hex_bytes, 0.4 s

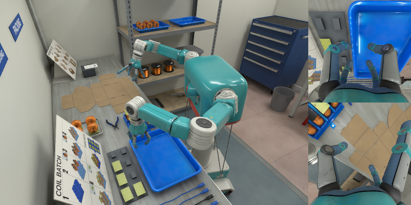R -168 597 1139, -34 93 -15, -42 0 91, 75, tips 0 -44 123, 96 0 108, 0 44 123, -96 0 108. L -87 690 642, 1 100 1, 34 -1 94, 53, tips 0 33 123, 32 0 123, 0 -33 123, -33 0 123. Base. Camera 1604, -1 58 81, 100 2 0

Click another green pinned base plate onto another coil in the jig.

8008008008008008006628008008008008008008008008008008008006543CA8B08128067E694A800800800800800800800800800800800800800800800
